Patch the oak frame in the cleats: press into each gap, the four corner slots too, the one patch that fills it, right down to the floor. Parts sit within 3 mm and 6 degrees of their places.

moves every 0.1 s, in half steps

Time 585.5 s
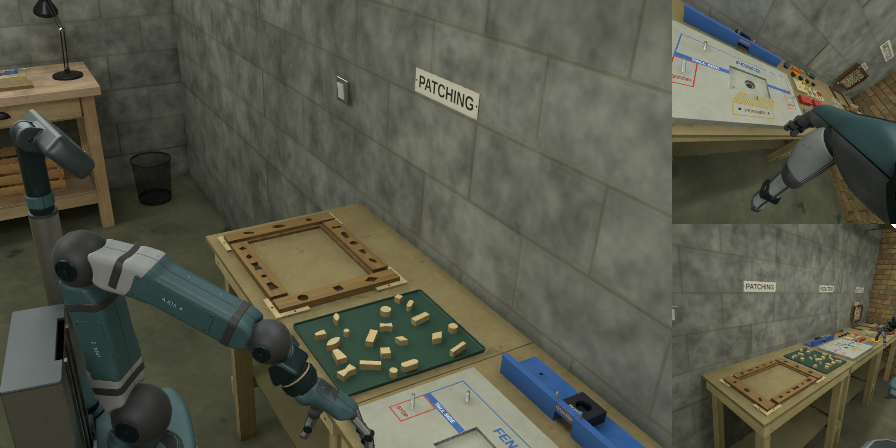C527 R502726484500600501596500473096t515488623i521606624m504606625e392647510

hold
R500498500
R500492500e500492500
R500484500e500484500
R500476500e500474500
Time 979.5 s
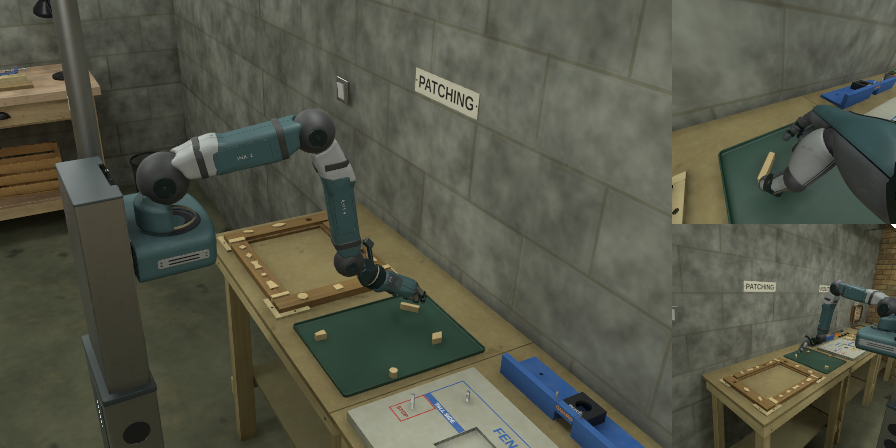C527 R550751639526579556591500458043t516507624i515587626m506543574e489626614

R507506515508502496500t500504500i501498500m500500498
R508518520511504495500t499501500i501500500m500501500
R508528520511504495500t500503500i500497500m500500498
R505536513508502496500t500501500i500499500m500500501
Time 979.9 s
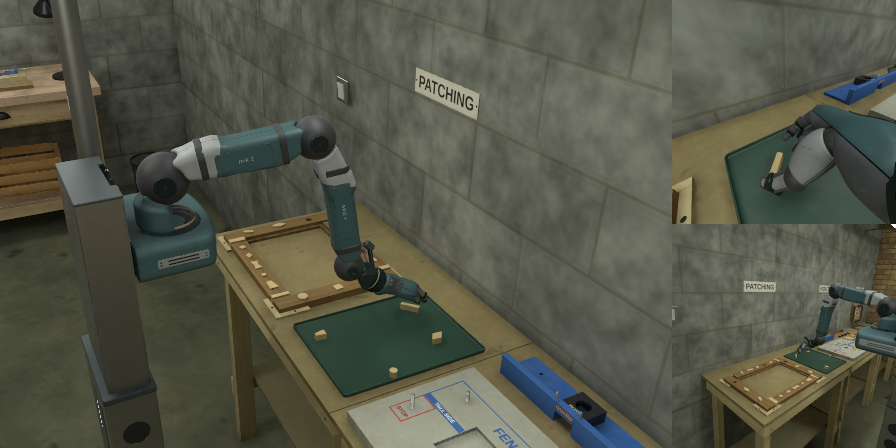C527 R552753643529575560590500456040t515509625i516586626m506544573e490631616

R502538504t500503500i500497500m500500499
R500532500t500498500i500501500m500500502
R500520500m500500501
R500510500
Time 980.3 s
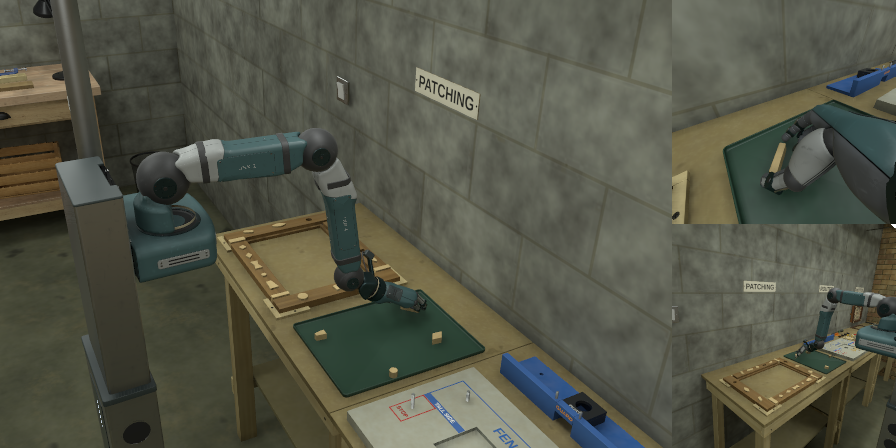C527 R552760644530573561590500456039t515510625i515584626m506544574e490638617

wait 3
Rt500504500i500497500
hold
Rt500504500i500497500
Rt500504500i500496500
Ri500496500
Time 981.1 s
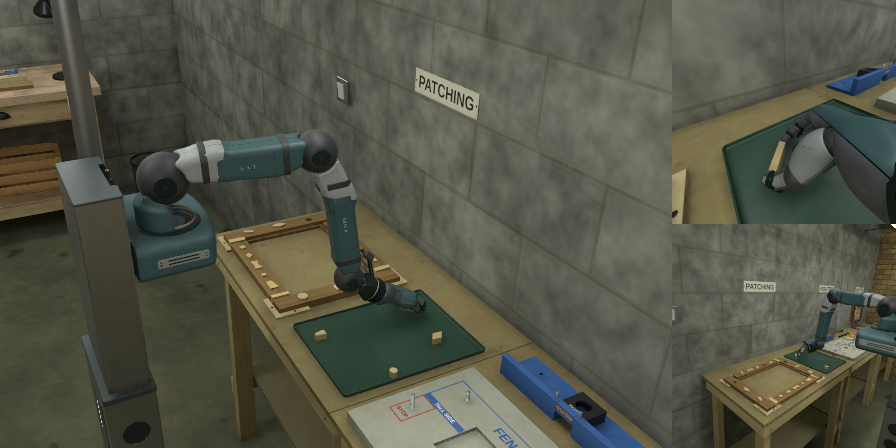C527 R552761644530573561590500456034t515513625i515581626m506544574e491639617

Rt500503500i500496500
Rt500503500i500495500
Rt500501500i500498500
Rt500503499i500496499m500500498
Ri500497499m500500497
Rt500505499i500496499m500500497
Rm500500497
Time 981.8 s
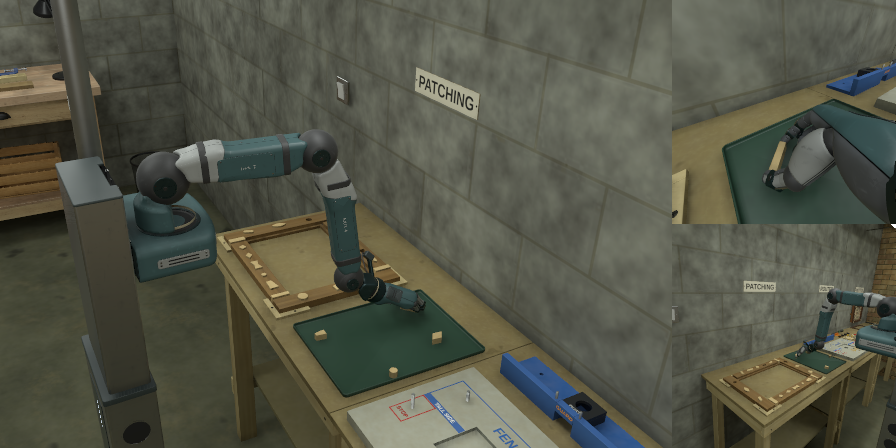C527 R552761644530573561590500456031t515515624i515578625m506544571e491639617

Rm500500497
hold
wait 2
R500500500496498502500
R500500500492496504500
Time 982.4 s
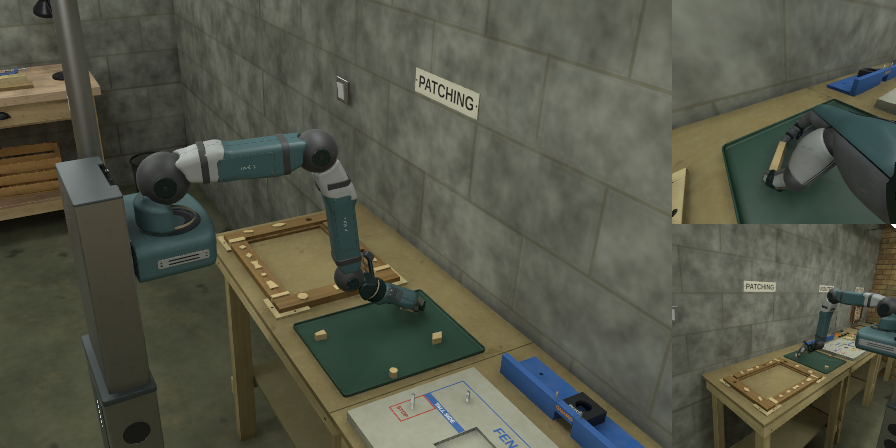C527 R552761644529574560590500457031t515515624i515578625m506544569e491638617

R502498501485490507500
R503498502480486508500
R503498502477484508500
R503500502480484508500
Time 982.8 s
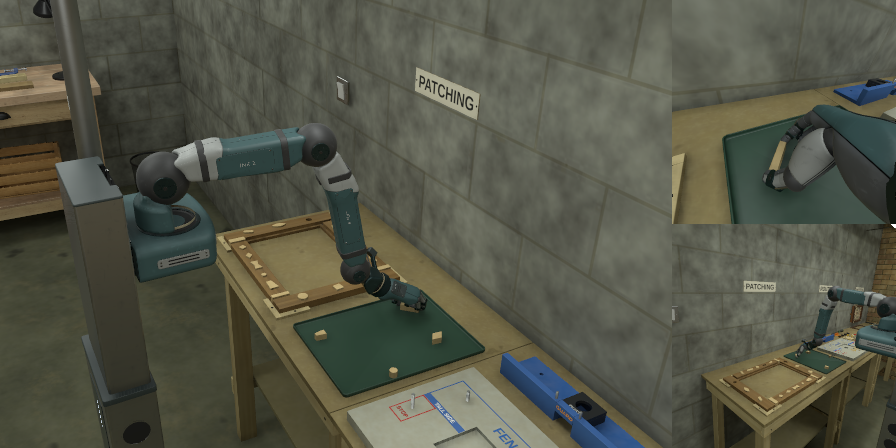C527 R552761644520583552594499466031t515515624i515578625m506544569e490635617

R503500502485488507500
R502498501491492503500
R500490500
R500482500
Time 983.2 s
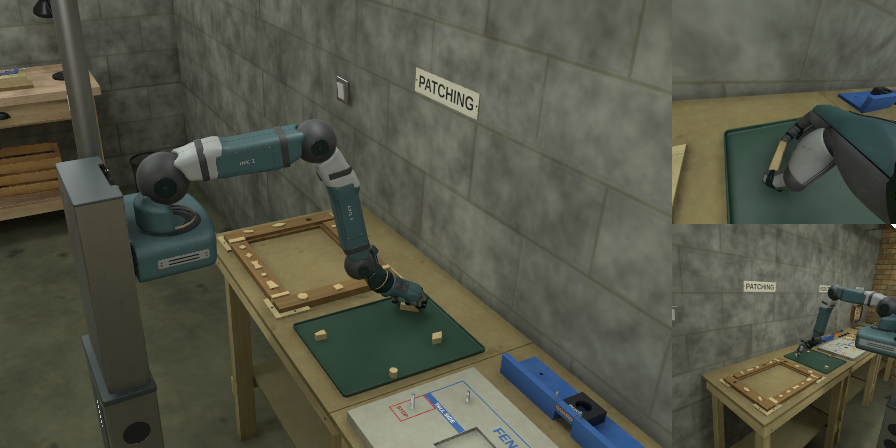C527 R553760644515586548595499470031t515515624i515578625m506544569e490633617

R500474500
R500474500
R500482500
hold
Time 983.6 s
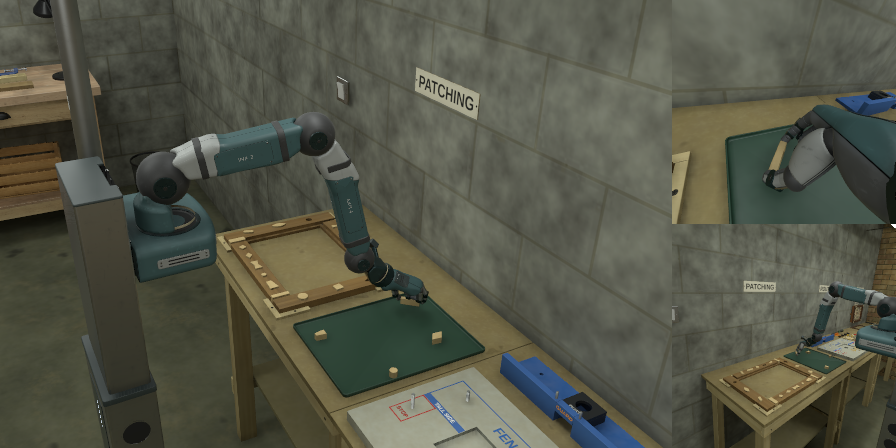C527 R552755644515586548595499470031t515515624i515578625m506544569e489628617

hold
hold
R500482514500498500500
R500468534502494501500
R500470563502490501500
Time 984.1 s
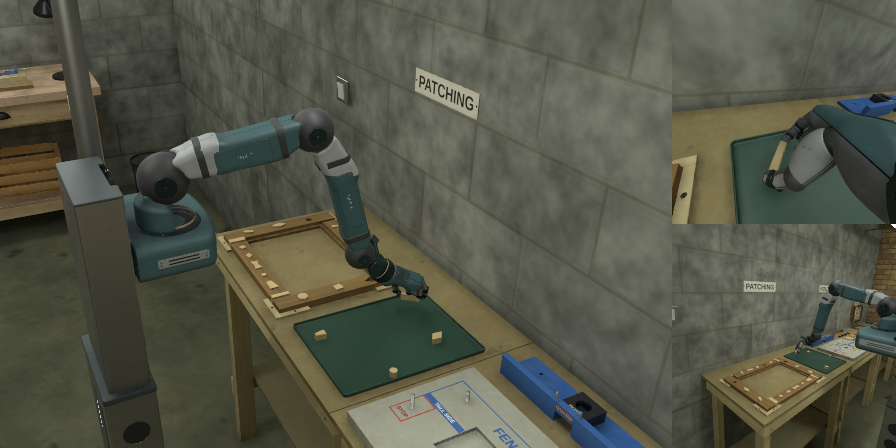C527 R553752647515586548596500472031t515515624i515578625m506544569e488626618

R498484587503486500500
R494492603503484500500
R489498610503482500500
R486498612503482500500
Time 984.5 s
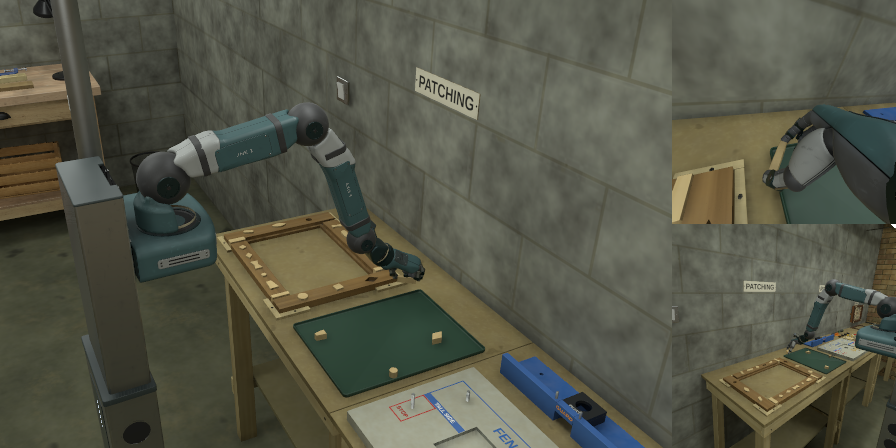C527 R552750663510586550598500480031t515515624i515578625m506544569e485626627

R481500611503482500500
R477500613503482500500
R472500614503482500500
R467500614503482500500
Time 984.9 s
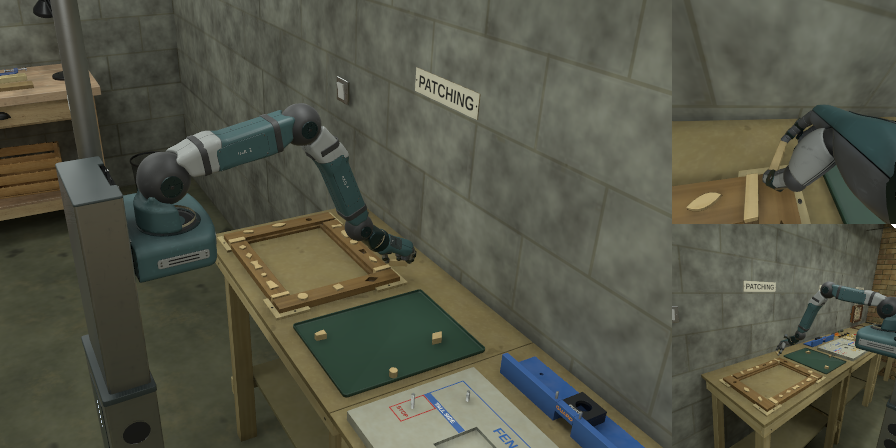C527 R548750686504585552600500493031t515515624i515578625m506544569e480630638

R463500613503482500500
R458498612503482500500
R453500613503482500500
R448500613503482500500
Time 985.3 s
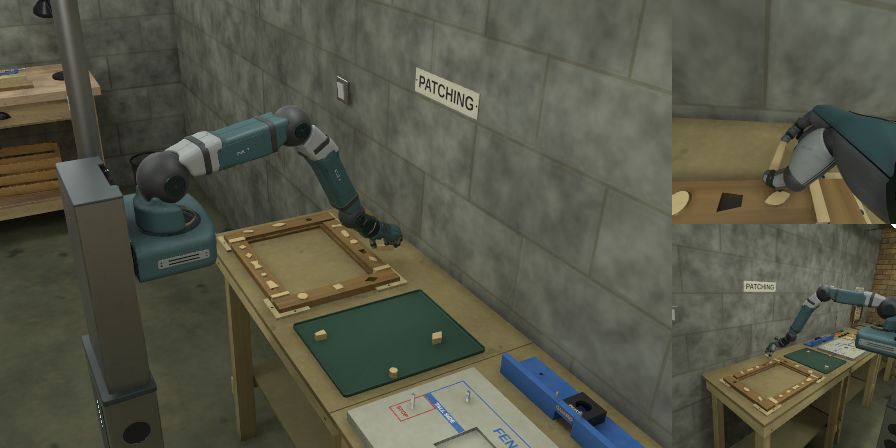C527 R538750712496584554600499507031t515515624i515578625m506544569e474635647

R445500610503484502500
R439498609503484502500
R435498608503482500500
R431500606503482500500
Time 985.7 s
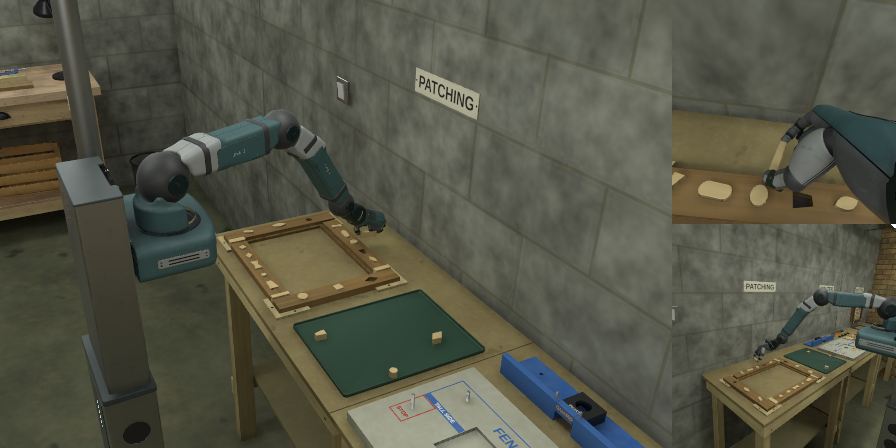C527 R526750735489583554598500520031t515515624i515578625m506544569e466640656

R427500605503482500500
R422500604504482501500
R419500599503484502500
R419500592502484501500
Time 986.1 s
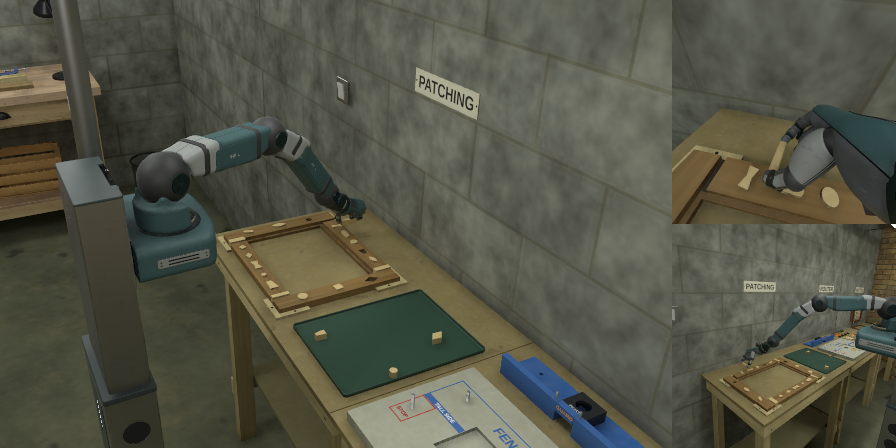C527 R510750756482582554595500531031t515515624i515578625m506544569e457647664

R424500581503484500500
R444508556503490500500
R467512533502494501500
R486514512
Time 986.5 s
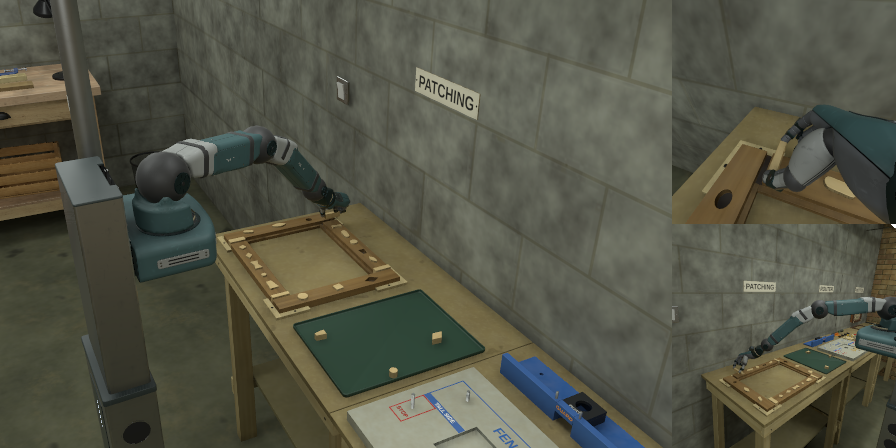C527 R499751767478582553592500539031t515515624i515578625m506544569e451655667

R495512504
R497508500
hold
hold
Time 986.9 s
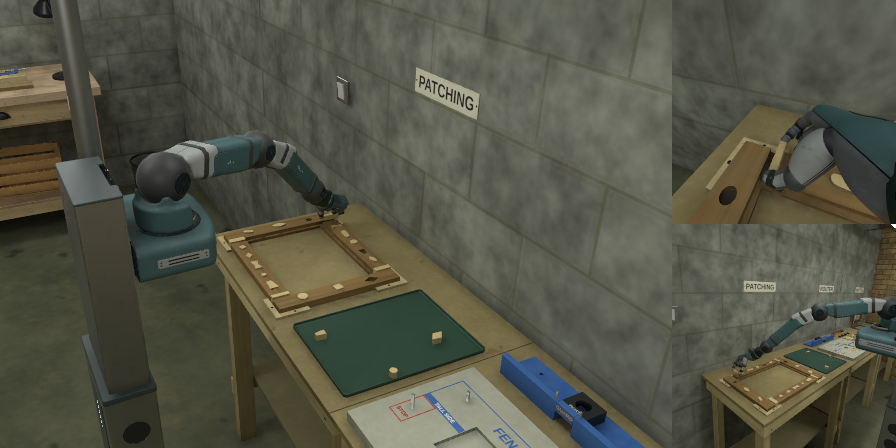C527 R498753769477582553592500539031t515515624i515578625m506544569e450657667

hold
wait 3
R497504508501498498500
R494510515504498498500
R493514517504498498500
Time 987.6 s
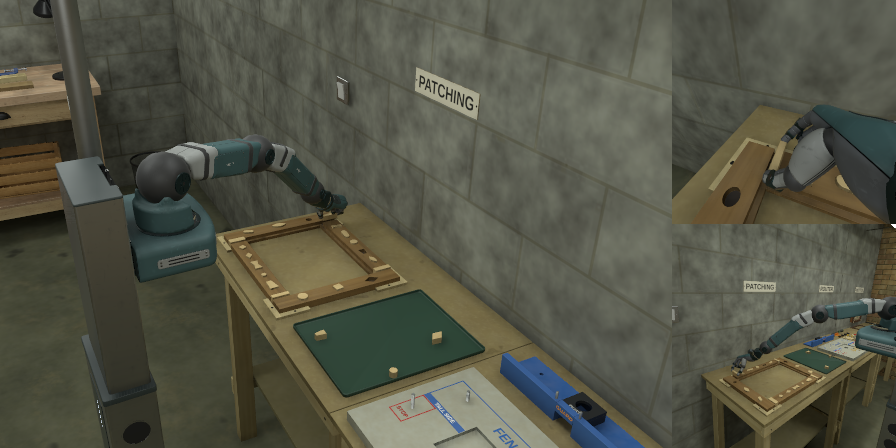C527 R497755771478581554592499540031t515515624i515578625m506544569e450660667

R495512511
R498508506
R500506503
R500506500
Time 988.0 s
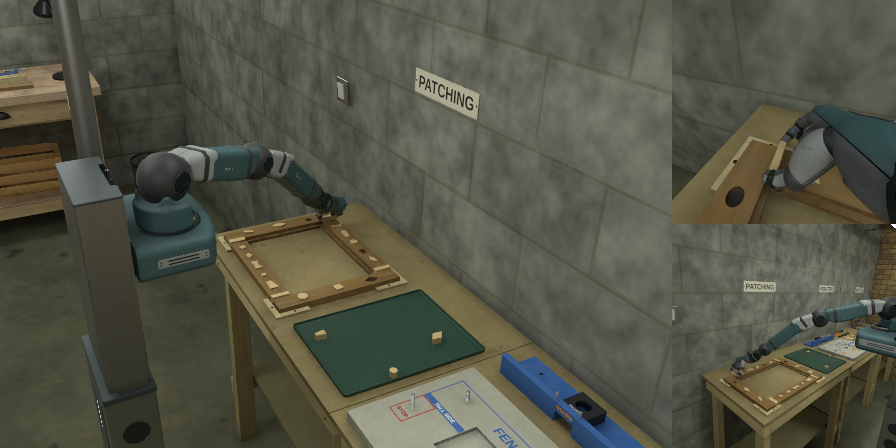C527 R496756772478581554591498541031t515515624i515578625m506544569e449665666

R498504499
hold
R500500500
hold
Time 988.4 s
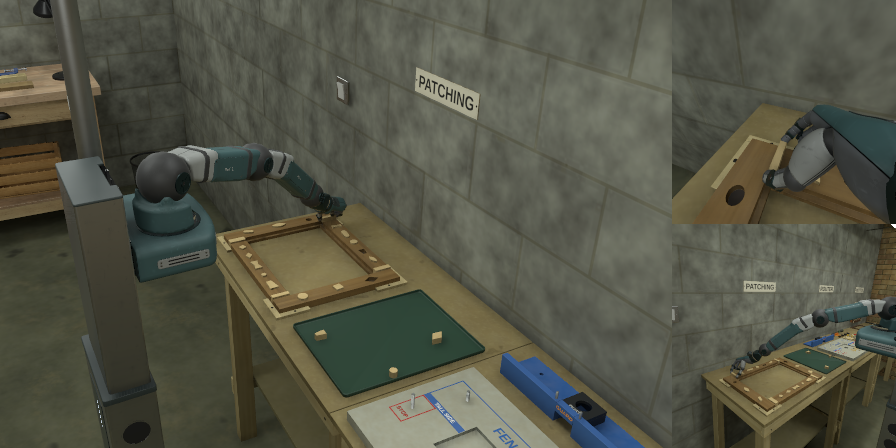C527 R496757772478581554591498541031t515515624i515578625m506544569e449665666

hold
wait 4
Rt499504500i501496500
hold
hold
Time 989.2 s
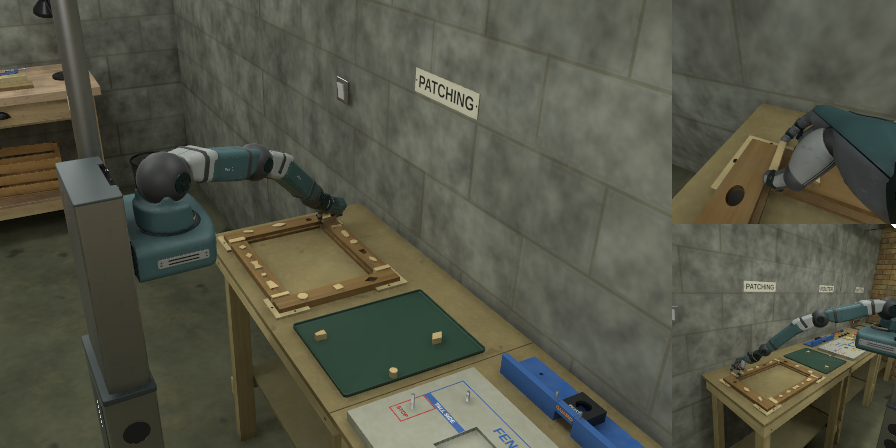C527 R496757772478581554591498540031t514515624i516578625m506544569e449665666

hold
R501498498
hold
R502498497
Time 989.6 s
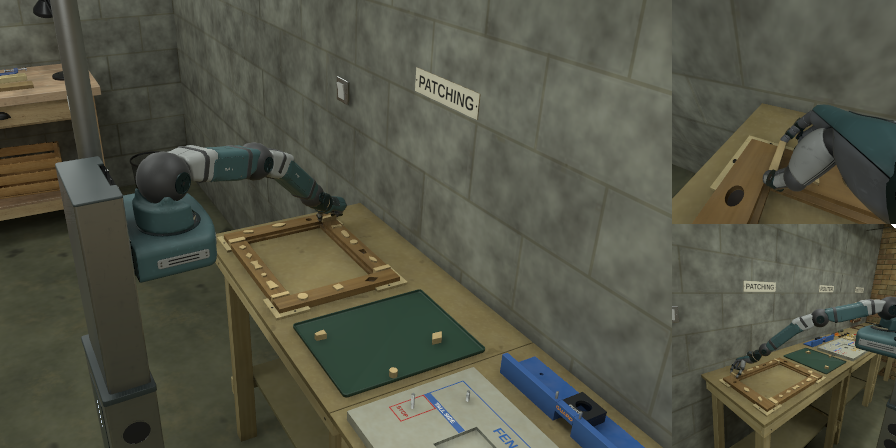C527 R496757772478581554591498540031t514515624i516578625m506544569e449665666

hold
R501500498
R498502499
R498504499
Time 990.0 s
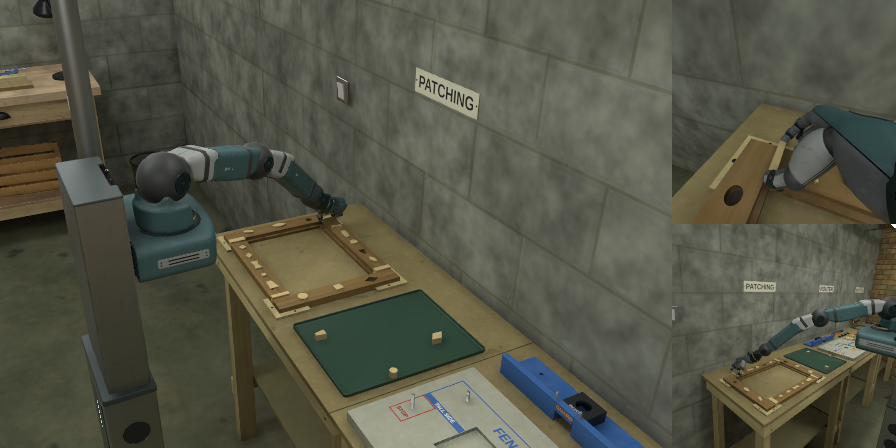C527 R496757771478581554591498540031t514515624i516578625m506544569e449665666

hold
R500502500
R499502502
hold
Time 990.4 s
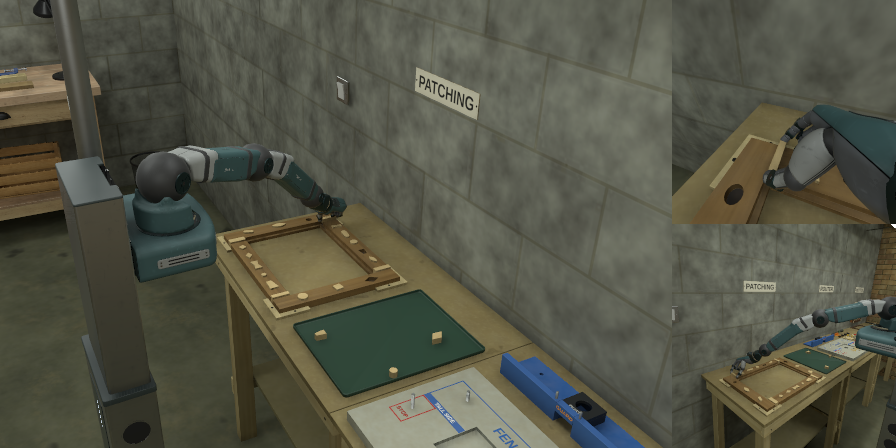C527 R496757772478581554591498540031t514515624i516578625m506544569e449666666

R499500502
hold
Rt501504500i500496500
hold
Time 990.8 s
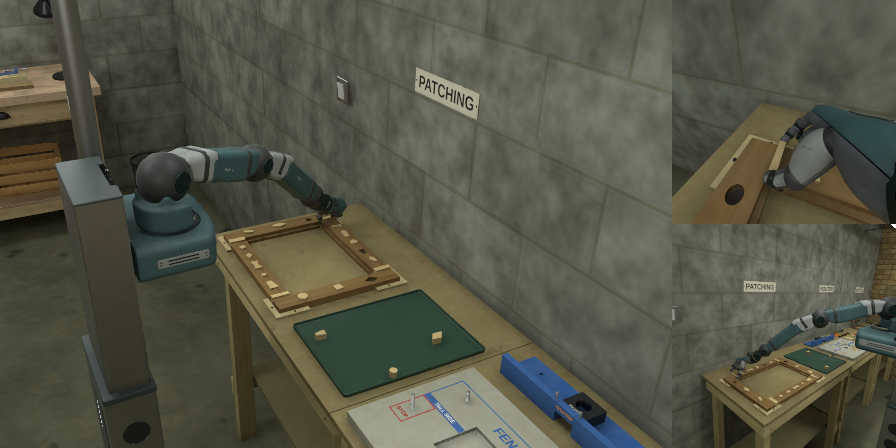C527 R496757772478581554591498540031t514515624i516578625m506544569e449666666

hold
Rt500502500i500498500
Rt499500500i501500500
Rt499498500i500502500
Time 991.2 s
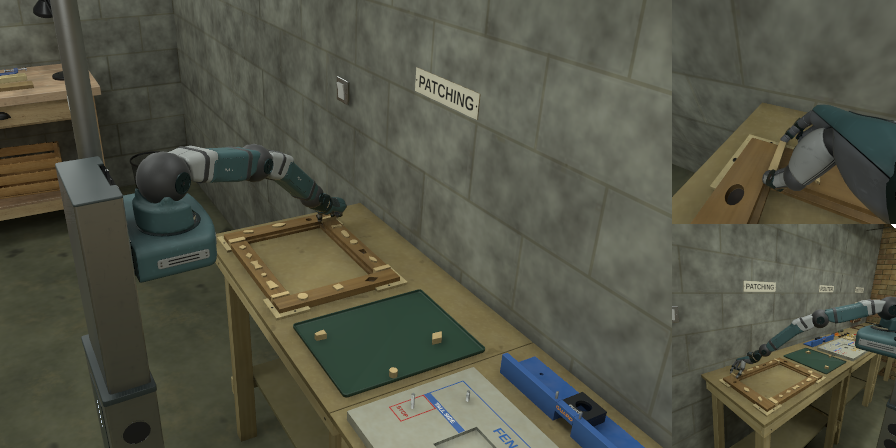C527 R496757772478581554591498540032t514514624i516579626m506544569e448666666

Rt500496500i500504500
Rt500492500i499508500m500500501
Rt501494500i500506500m500500503
Ri500504500m500500504
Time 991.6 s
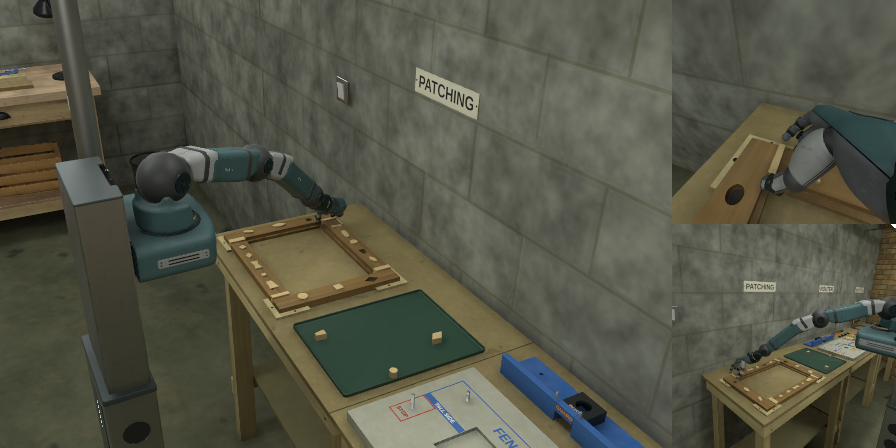C527 R496757772478581554591498540042t514508624i515586626m506544570e448666666

Rm500500504
Rm500500503
hold
R500498500
R500492500
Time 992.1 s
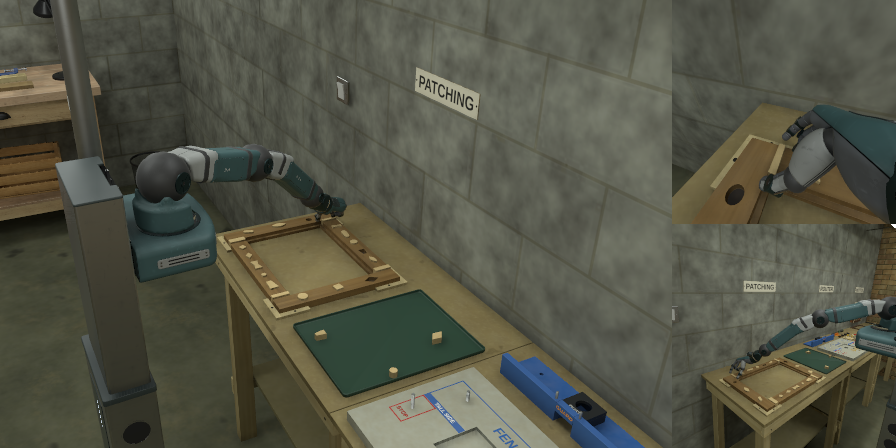C527 R496757772478581554591498541043t515507624i516587626m506543574e448666666

R500484500
R498476499
R486480492500498500500
R466486486497496500500
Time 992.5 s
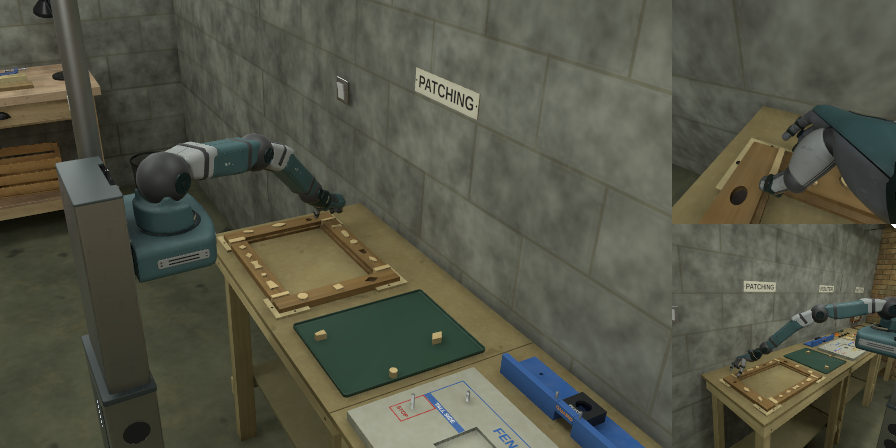C527 R494753771477581554591498541043t515507624i516587626m506543574e449659667

R457496482496496502500
R460500484496496502500
R474506489
R486512495
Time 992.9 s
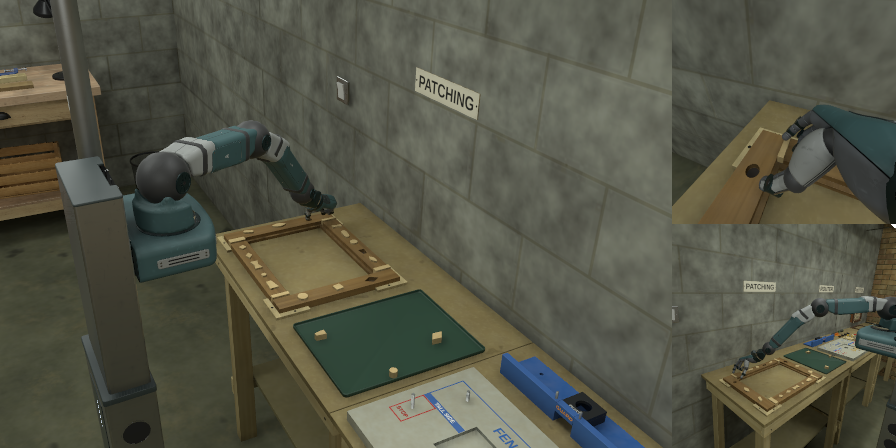C527 R488753768475582552590500543043t515507624i516587626m506543574e447651669

R497518498
R500518500
R500512500
hold
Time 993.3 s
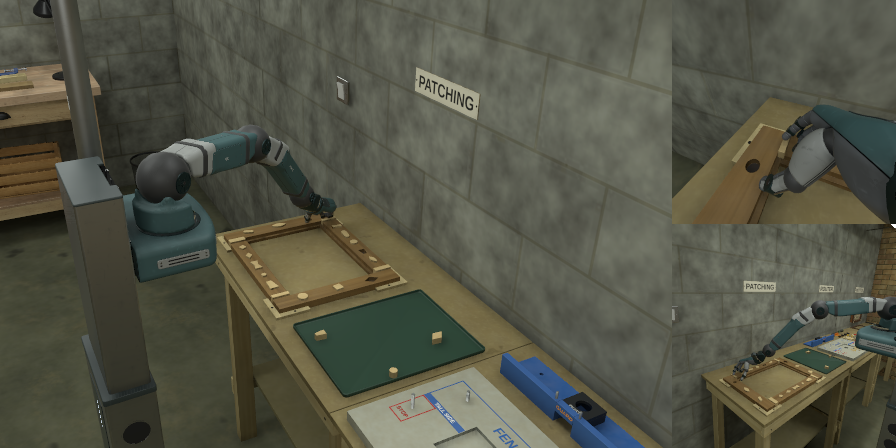C527 R487756768475582552590500543043t515507624i516587626m506543574e447654669

Ri499500500
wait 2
R498486499i499500499
R498462499
R500424500
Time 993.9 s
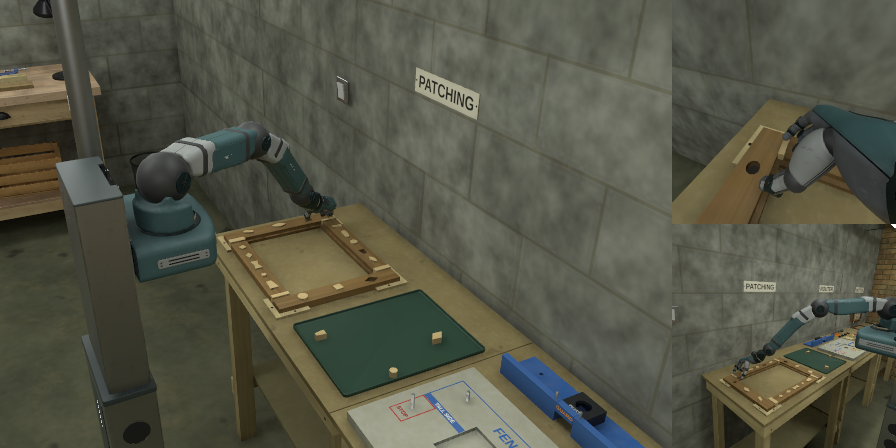C527 R487755768475582552590500543043t515507624i515587625m506543574e447650669

R501398496
R500388476i500500501
R498394450498502499500
R497420417497504500500
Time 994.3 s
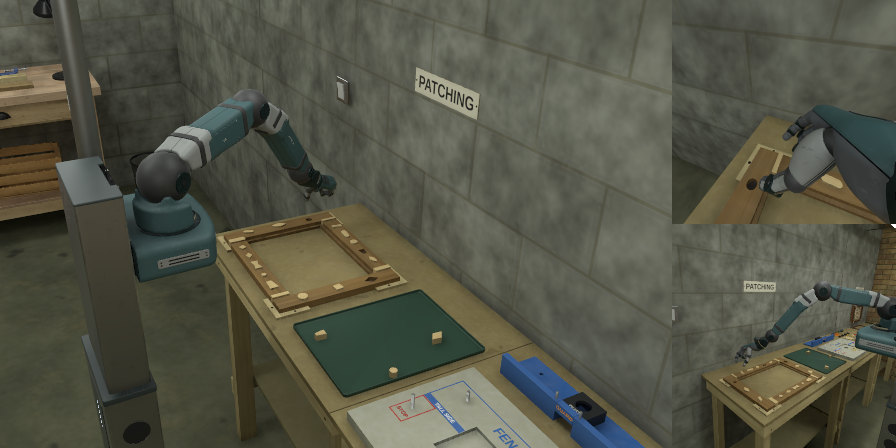C527 R488732763476582552591499542043t515507624i515587626m506543574e447627667

R493450391497506500500
R489478376497506500500
R489494373496506499500
R485502375496506499500
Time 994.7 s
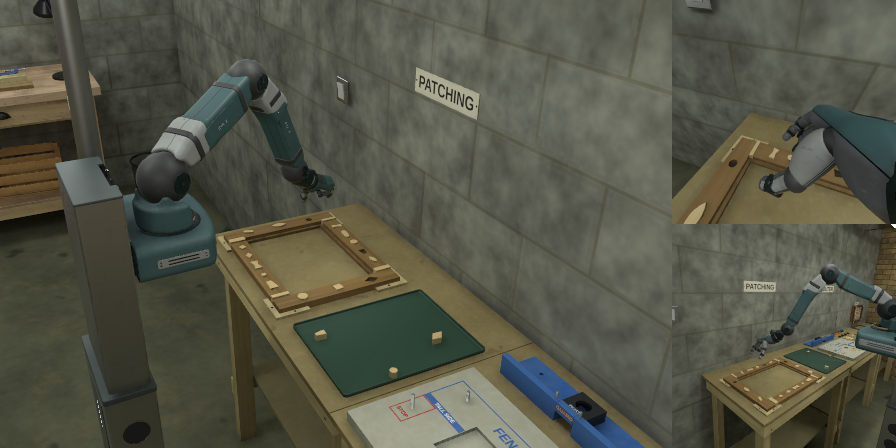C527 R486725739479583552592499538043t515507624i515587626m506543574e448608659

R480502374497508500500
R476502376497508500500
R474502377496508499500
R471502380496508499500
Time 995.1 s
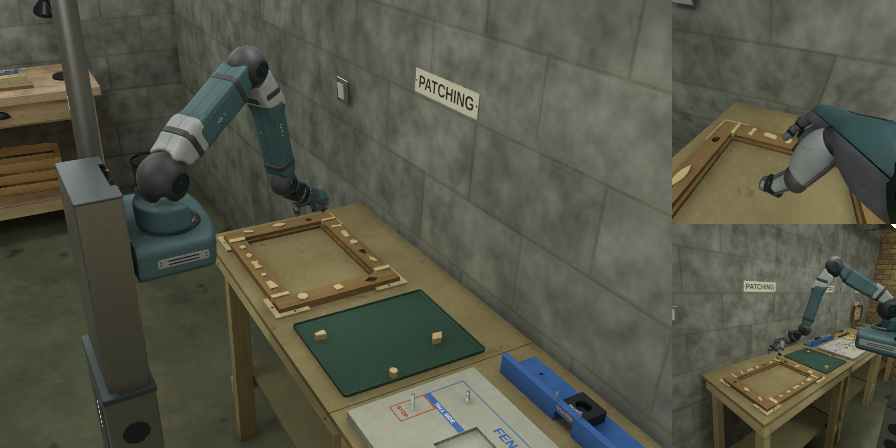C527 R483725717482583552594500534043t515507624i515587626m506543574e450599652

R470502379496508499500
R466502381496508499500
R462502383497508500500
R460502389497508500500
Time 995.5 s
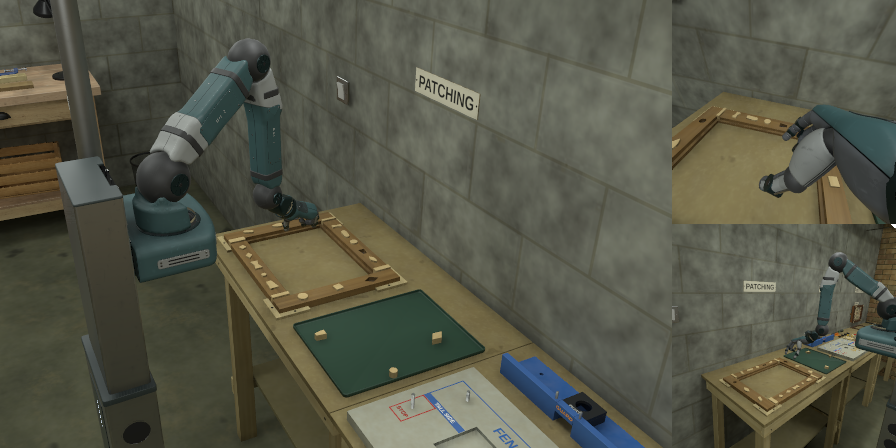C527 R475725689486585551596500527043t515507624i515587626m506543574e452595646

R462502398497508500500
R470502423498506499500
R478502451
R489500478
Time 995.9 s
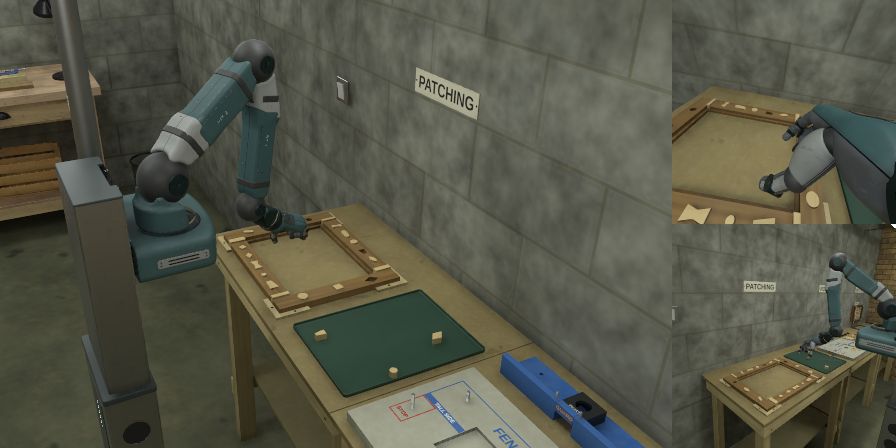C527 R469725673489585551597499523043t515507624i515587626m506543574e455595644

R496500492499500502500
hold
hold
hold
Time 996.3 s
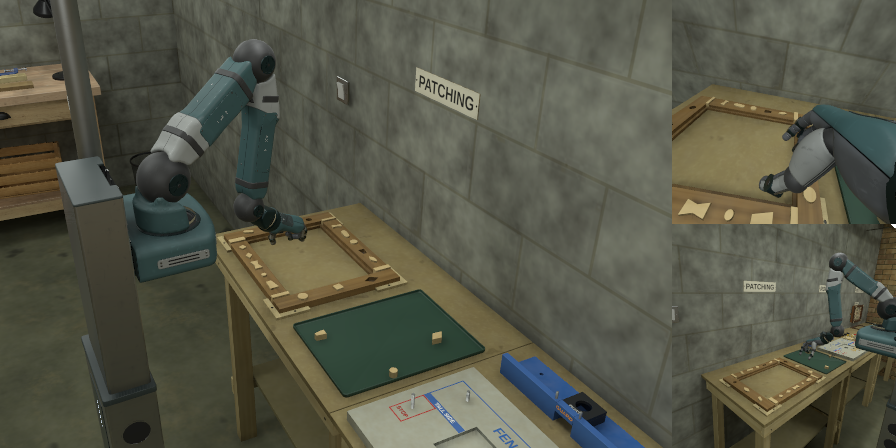C527 R469725672488586550597500523043t515507624i515587626m506543574e455595644

R502500501500500500500 B500500496
B500500490
B500500482
B500500475
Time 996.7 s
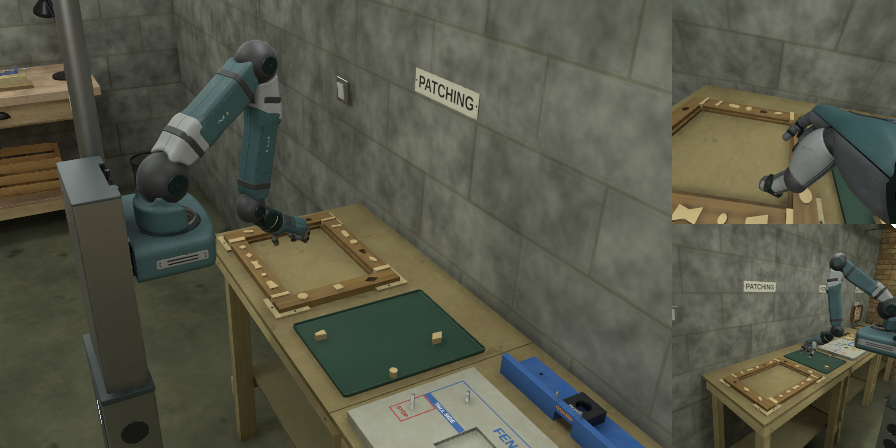C527 R472725670490586551598500520043t515507624i515587626m506543574e456595642

R501500498 B500500467
B500500460
B500500454
B500500449
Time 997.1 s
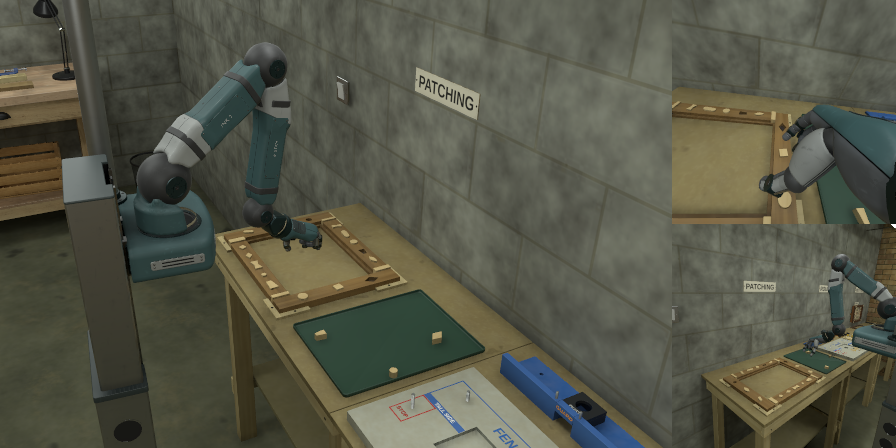C527 R481725660496586551600500508043t515507624i515587626m506543574e462595635

B500500442
R501500498 B500500436
B500500431
B500500427
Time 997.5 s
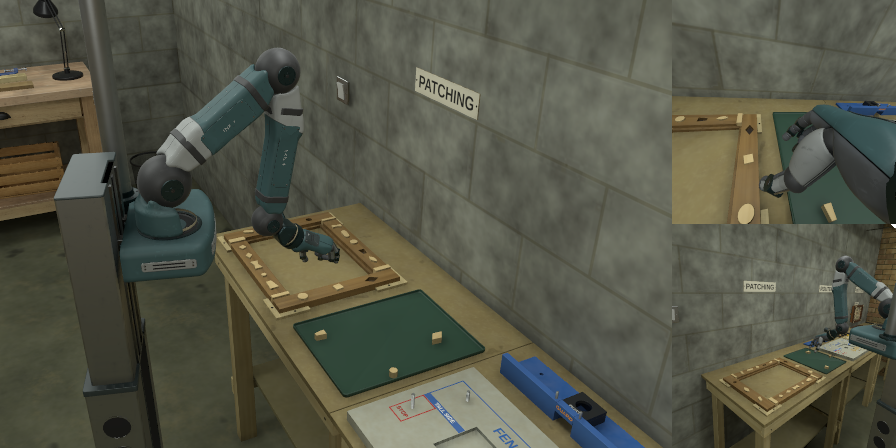C527 R492725645504586551600500492043t515507624i515587626m506543574e470595623

R500500500500500500500 B500500423
B500500420
B500500417
R500500497 B500500414
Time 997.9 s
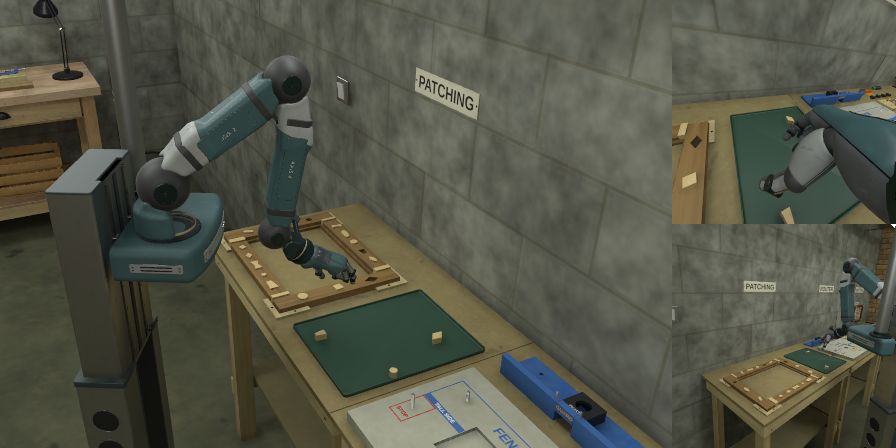C527 R504725619517586549594500466043t515507624i515587626m506543574e476595605

B500500412
B500500411
B500500410
B500500410
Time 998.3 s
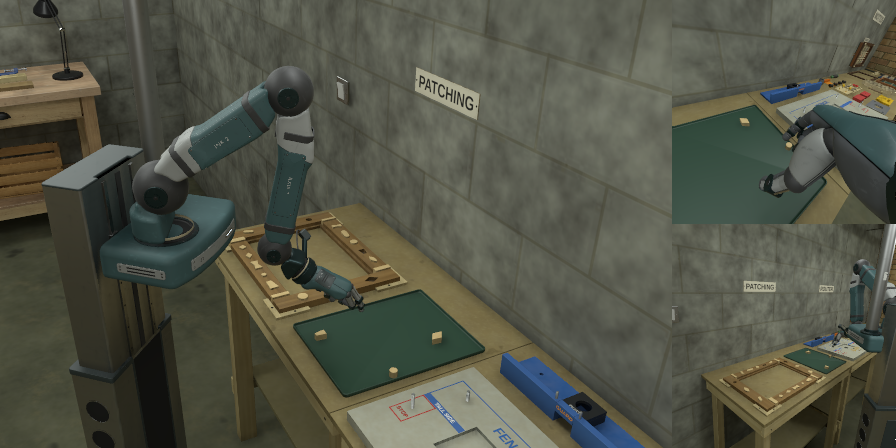C527 R508726590529586542583500444043t515507624i515587626m506543574e478595584

B500500411
B500500414
B500500415
B500500417
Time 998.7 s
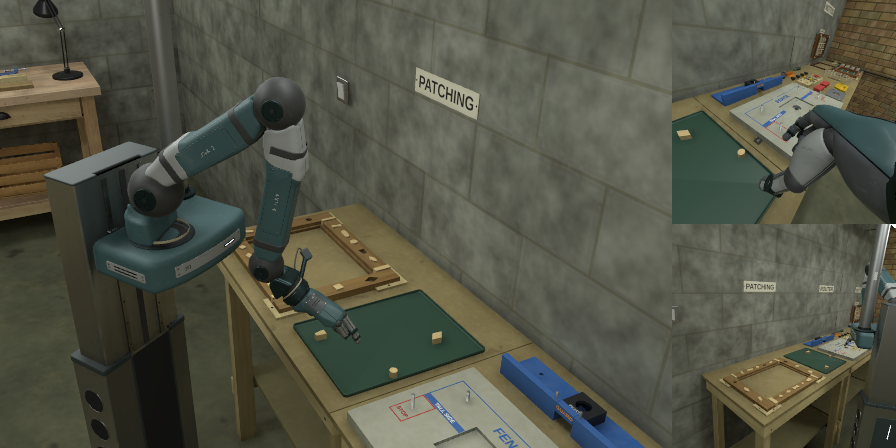C527 R506726562539586534566500425043t515507624i515587626m506543574e475595564

B500500421
B500500425
B500500429
R500500500 B500500434
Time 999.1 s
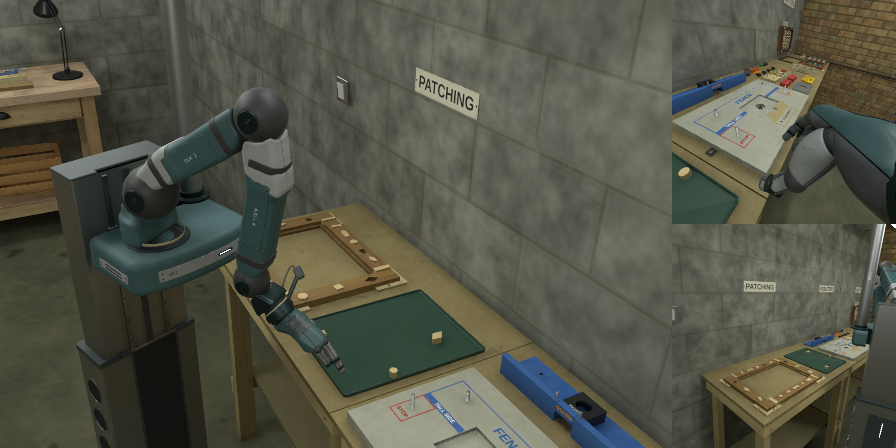C527 R498726539545586525549500413043t515507624i515587626m506543574e468595547

B500500440
B500500446
B500500452
B500500458
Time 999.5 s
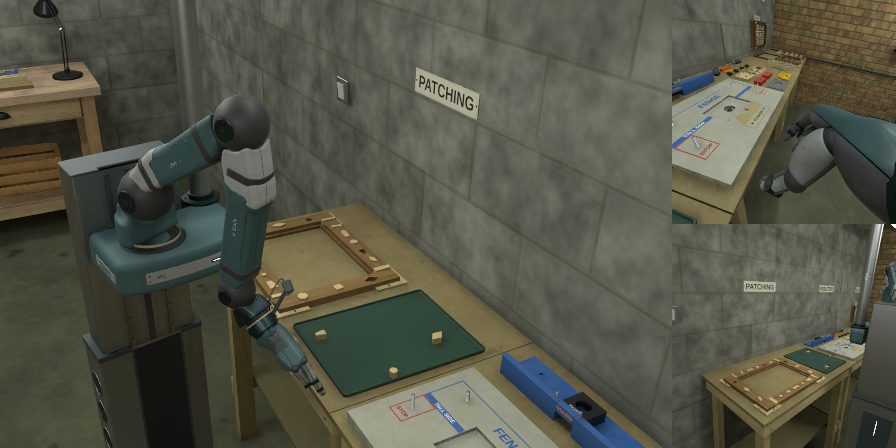C527 R490726524548586518535500406043t515507624i515587626m506543574e461595536

R500500500 B500500465
B500500472
R500500503 B500500479
B500500487
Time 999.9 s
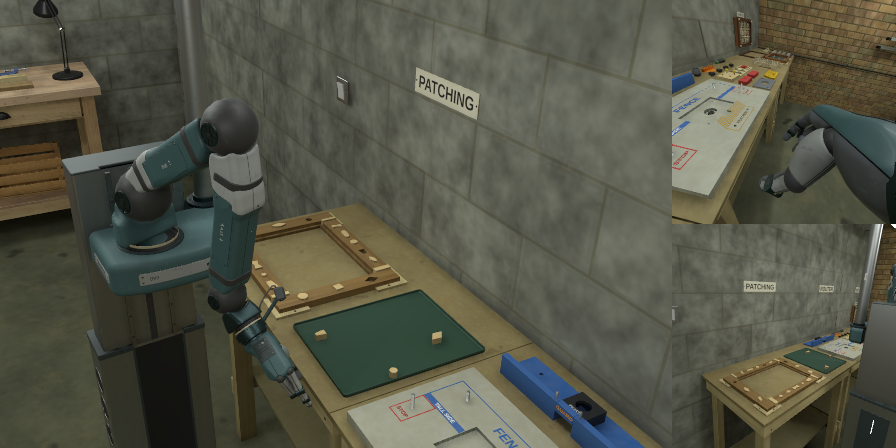C527 R485726518550586514528500404043t515507624i515587626m506543574e457595530

B499500494
B494500499
B482500500
R499498502 B467500501
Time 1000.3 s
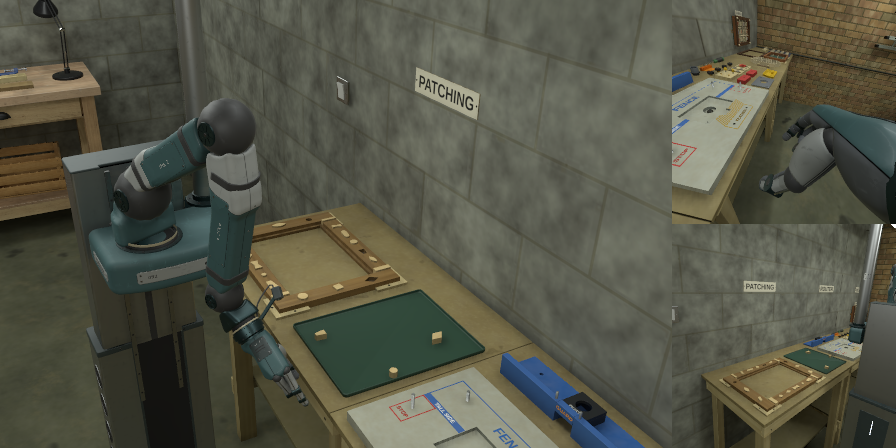C527 R483726520549586514527500404043t515507624i515587626m506543574e455595532

B453500501
B444500501
B438500500
B436500500
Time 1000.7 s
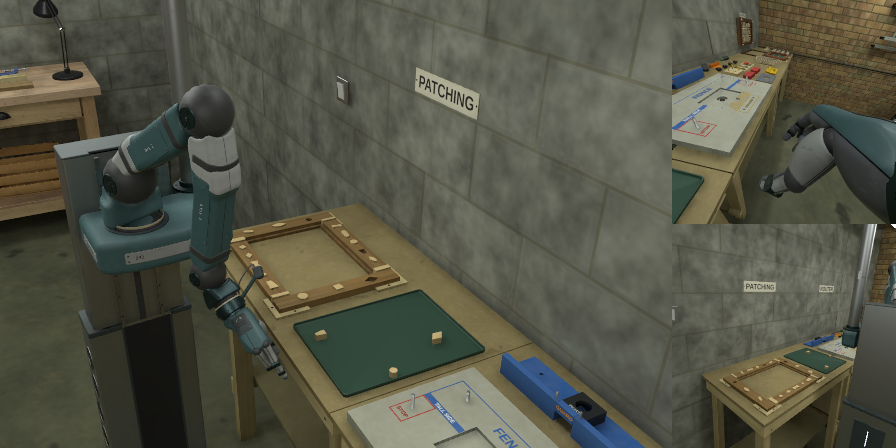C527 R470726541550586514528500404043t515507624i515587626m506543574e443595551

B438500500
B444500500
B452500500
B464500500
